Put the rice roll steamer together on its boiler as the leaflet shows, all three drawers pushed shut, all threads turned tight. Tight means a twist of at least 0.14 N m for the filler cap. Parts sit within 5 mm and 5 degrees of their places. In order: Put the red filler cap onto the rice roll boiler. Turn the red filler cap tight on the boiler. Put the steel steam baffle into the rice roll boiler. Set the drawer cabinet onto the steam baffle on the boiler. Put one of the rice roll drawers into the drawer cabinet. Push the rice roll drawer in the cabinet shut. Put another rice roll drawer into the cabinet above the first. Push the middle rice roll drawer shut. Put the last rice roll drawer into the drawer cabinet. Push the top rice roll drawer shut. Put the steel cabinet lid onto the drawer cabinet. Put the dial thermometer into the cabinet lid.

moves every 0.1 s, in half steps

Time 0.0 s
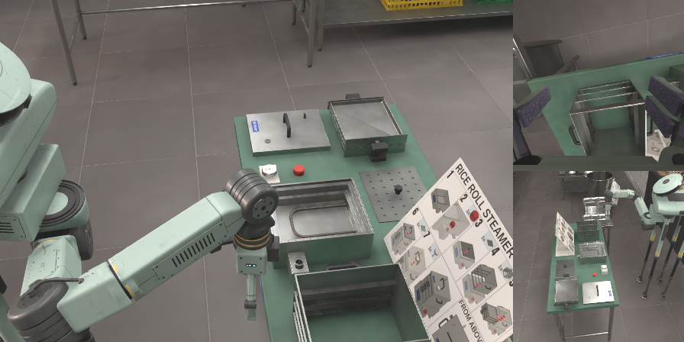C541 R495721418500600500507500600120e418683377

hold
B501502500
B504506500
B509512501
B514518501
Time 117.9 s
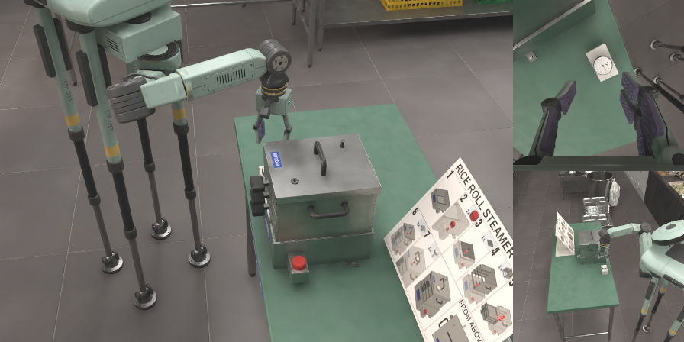C541 R508740560500600499406500535062e424686529

R483586497503510500500e484540484
R492564496
R496540498500502500500
R498518501
R500504500
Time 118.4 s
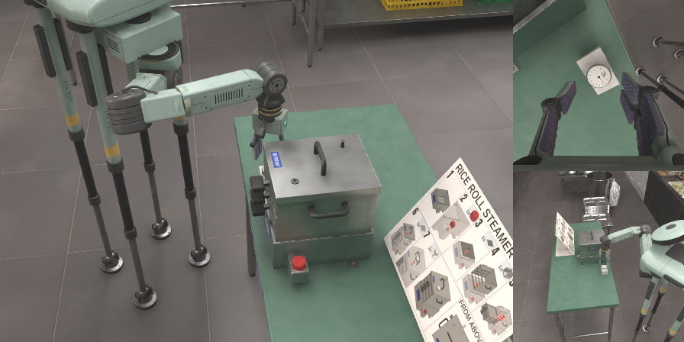C541 R506753559500600500408500538062e422692526

hold
hold
R500510500
R500522500
R498536501
R498544501
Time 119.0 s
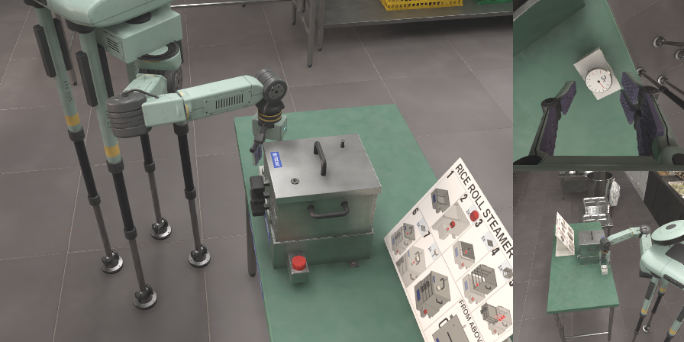C541 R506759559500600500408500538062e422694526

R500540500
R500532500
R500522500
R500514500
hold
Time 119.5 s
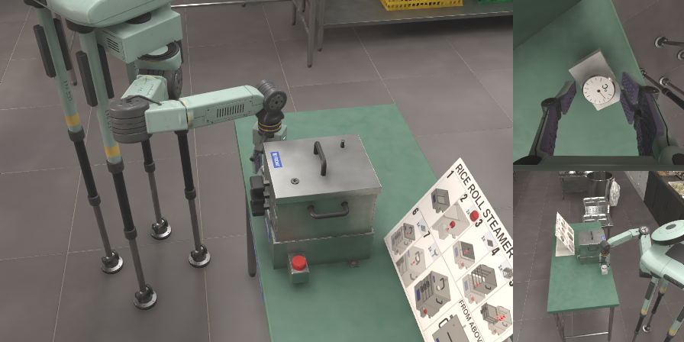C541 R506766559500600500408500538062e423697525

R500502500
R500500500500500500460
R500500500500500500460
R500500500500500500460
R500500500500500500460
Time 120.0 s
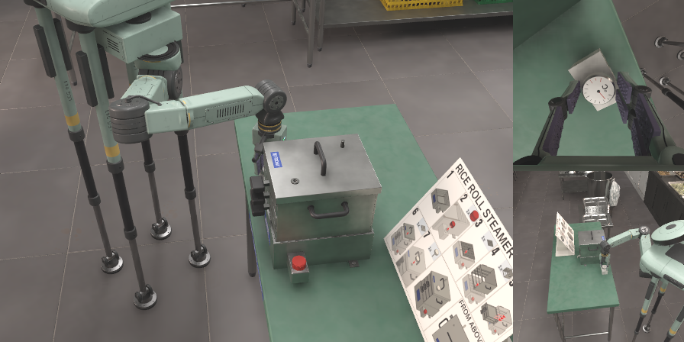C541 R506766559500600500408500538046e423697525

R500500500500500500460
R500500500500500500460
R500500500500500500490
R500500500500500500490
R500500500500500500490
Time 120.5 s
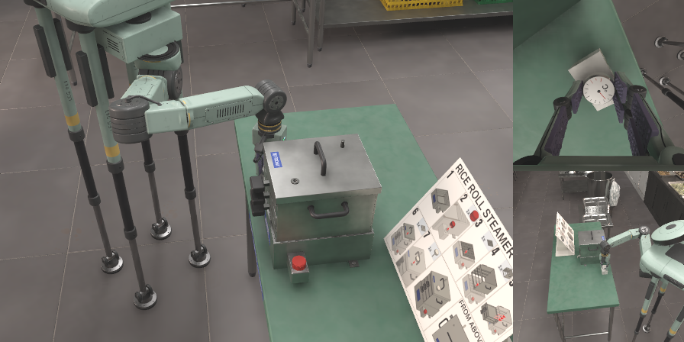C541 R506766559500600500408500538041e423697525

hold
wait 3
R500486500
R500470500
R500458500
R500450500e496484505
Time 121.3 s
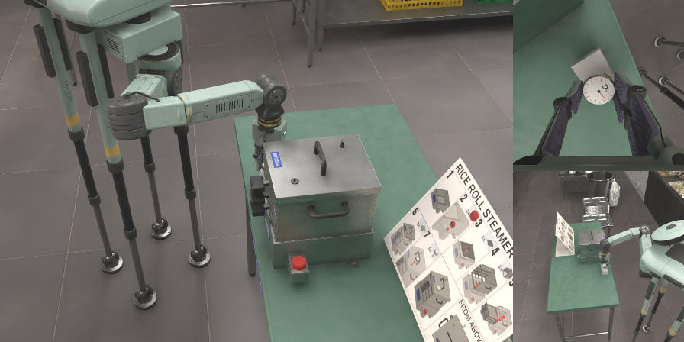C541 R506760559500600500408500538041e422695526

R500442500e496484505
R500436497
R503420493500502500500
R505402489500504500500
R505398482500506500500
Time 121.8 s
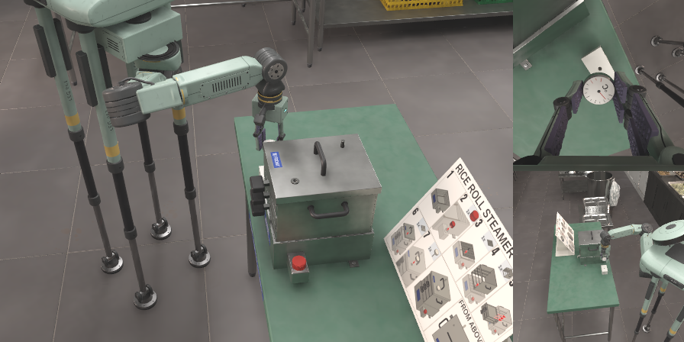C541 R506740558500600500408500540041e421687529

R508396473
R511402463500502500500e512472514
R512406455
R514412446
R515416438
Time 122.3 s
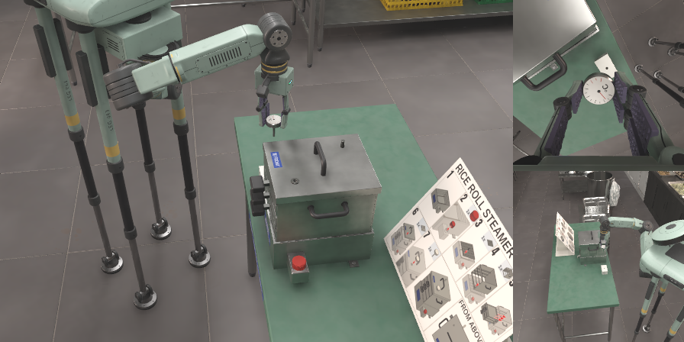C541 R509712547501600500409500542041e423678533

R516424425498498501500
R518438417498496501500
R521458405
R521476397
R521490393
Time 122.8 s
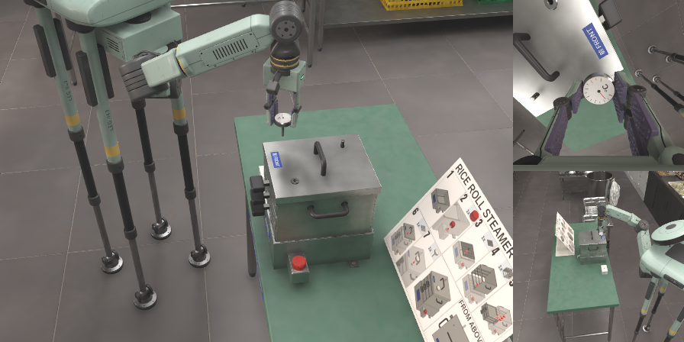C541 R514697524500600501408499540041e433675535

R522500395497498500500
R522506392
R518514397497498500500
R514520419
R509524443
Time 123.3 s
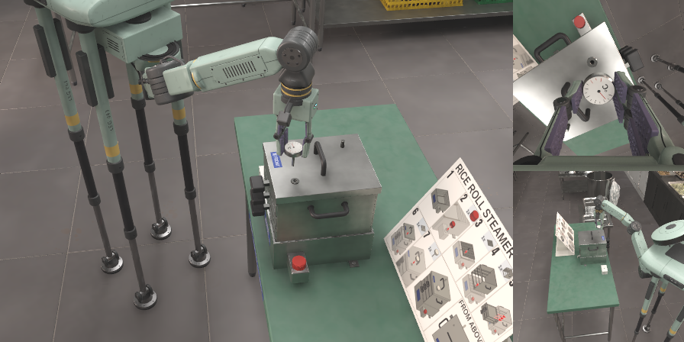C541 R518699497500600502408500538041e448678536

R504524471
R503520491
R500512497
hold
R500500500
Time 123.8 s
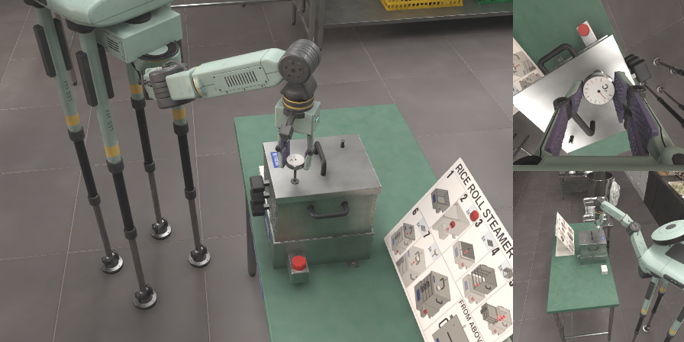C541 R519703494500600500408500539041e448680535

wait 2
R503504500
R503508500
R500510500
R500510500
R500510500
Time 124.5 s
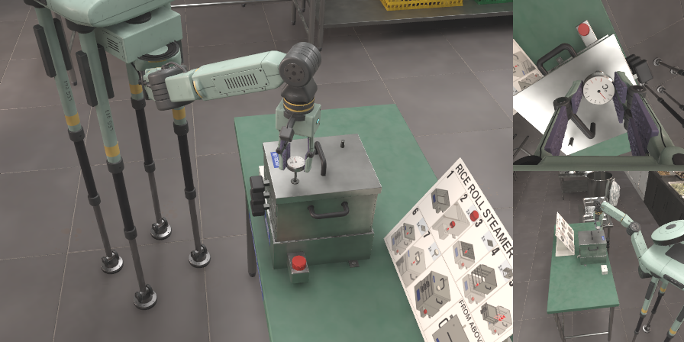C541 R519705494500600500408500538041e448681534

R500510500
R500510500
R500510500
R500510500
R500510500
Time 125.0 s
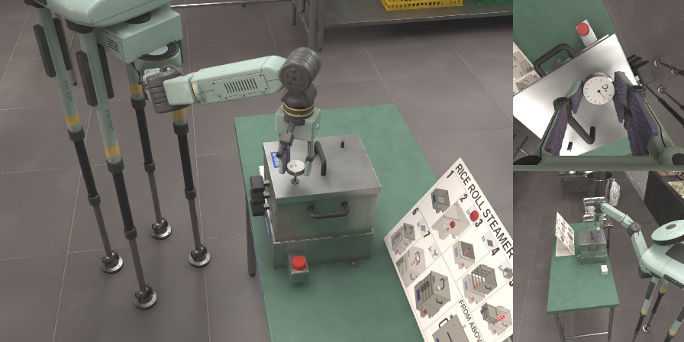C541 R519707494500600500408500539041e446682533

R500510500
R500510500
R500510500
R500510500
R500510500
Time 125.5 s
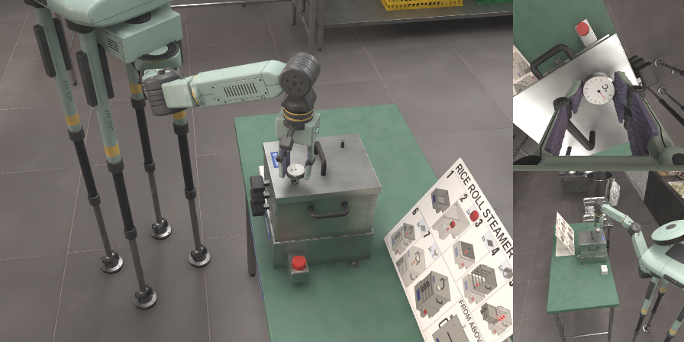C541 R519710494500600500408500539041e445684532

R500510500
R500510500
R500510500
R500510500
R500508500
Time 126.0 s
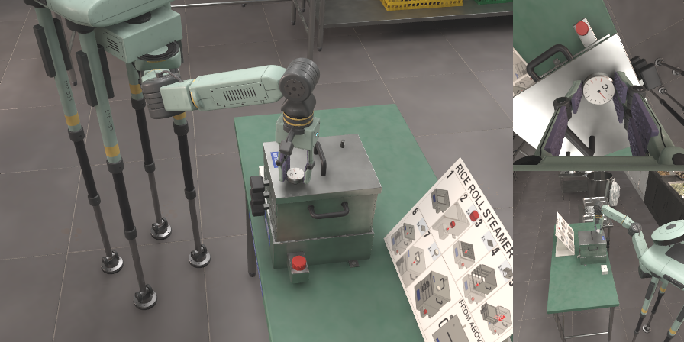C541 R519713494500600500408500539041e444685531

R500504500
hold
R500500500
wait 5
R500500500500500500514
hold
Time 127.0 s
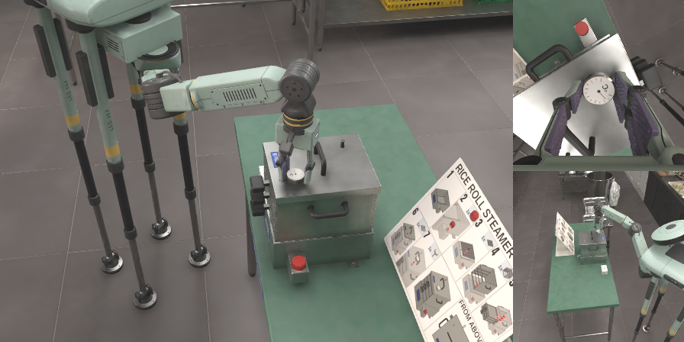C541 R519713494500600500408500539045e444685531

hold
hold
hold
hold
R500486500
R500472500
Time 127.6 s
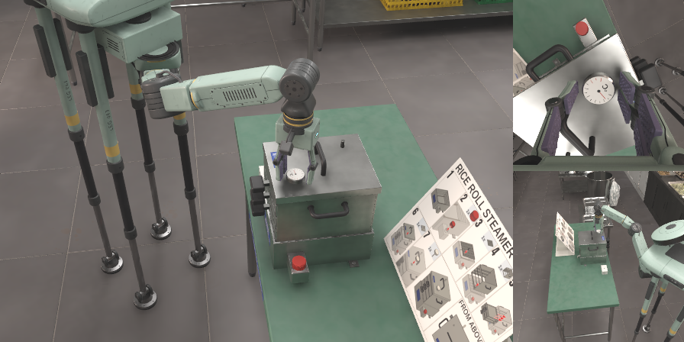C541 R519712494500600500408500539056e444684531

R497460500
R489458498
R468474496
R444490493
R422500489
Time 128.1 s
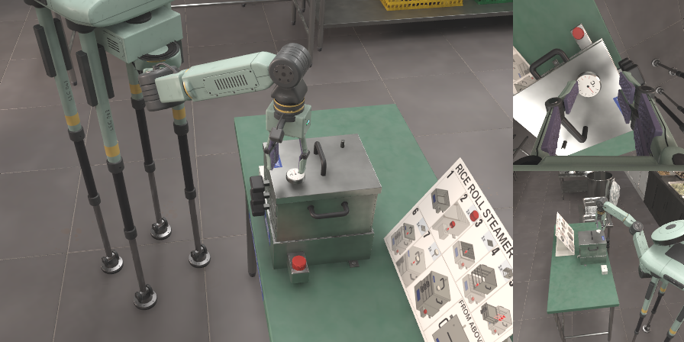C541 R512704493500600500408500539056e440681533

R412500488
R406500487
R406500487
R410500487
R417500489
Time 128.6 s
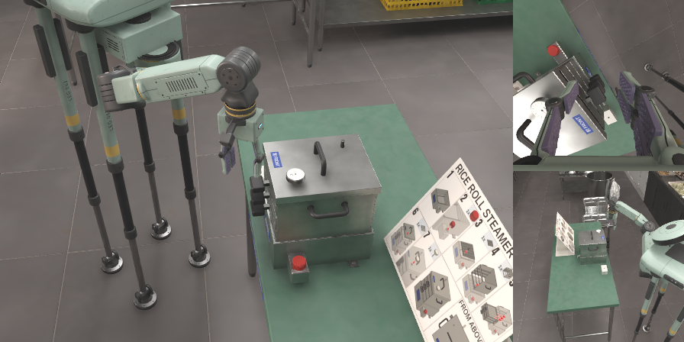C541 R489704490501600499408501539056e416681532

R435500491
R459500494
R482500498
hold
hold
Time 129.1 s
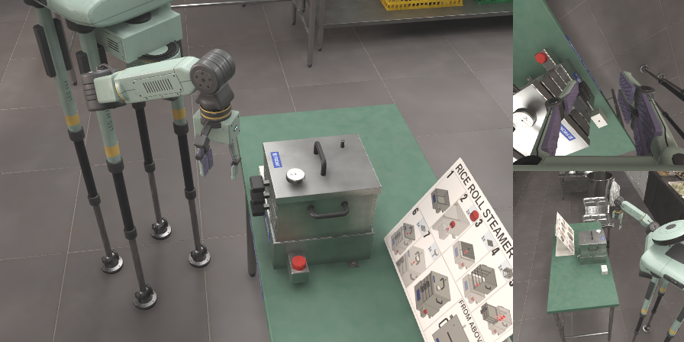C541 R477704488501600500408500539056e408681533

hold
hold
hold
hold
hold
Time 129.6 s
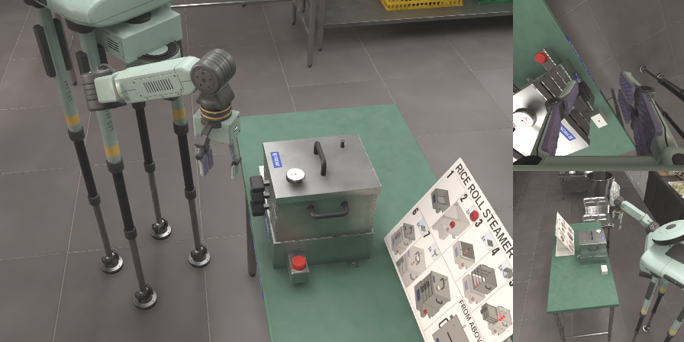C541 R477704488500600500408500539056e408681533

hold
hold
hold
hold
hold
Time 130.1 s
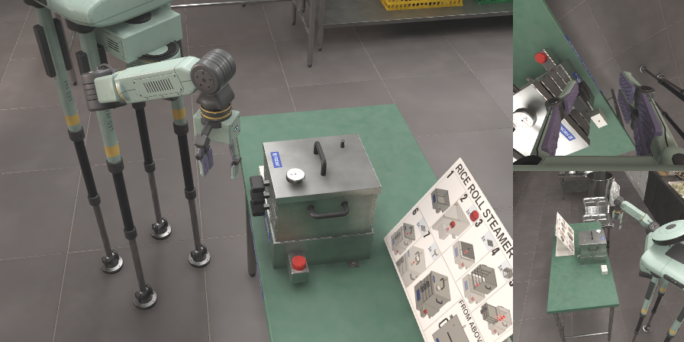C541 R477704488500600500408500539056e408681533

done
